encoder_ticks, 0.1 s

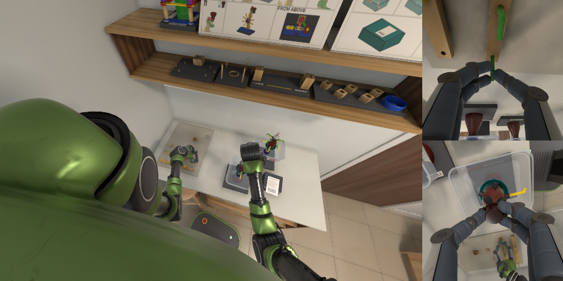R joints -37 8 108 -22 -82 -149, 483 28 294, 0 0 -100, -100 -4 0, 15, tips 0 -16 145, 12 15 146, -12 15 146. L joints 34 -5 79 43 -44 142, 452 356 57, 14 -30 -94, 97 23 7, 1, tips 0 9 145, 12 -9 147, -12 -8 147. Torso joints 786. Base. Camera 94 35 1019, 48 26 -83, 48 -88 0
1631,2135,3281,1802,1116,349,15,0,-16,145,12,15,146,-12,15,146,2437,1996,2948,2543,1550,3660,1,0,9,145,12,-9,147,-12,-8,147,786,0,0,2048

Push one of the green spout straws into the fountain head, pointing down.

1631,2134,3281,1801,1120,347,0,0,-10,143,12,9,144,-12,10,144,2438,1993,2960,2536,1543,3669,0,0,1,141,12,-3,144,-12,-3,144,786,0,0,2048
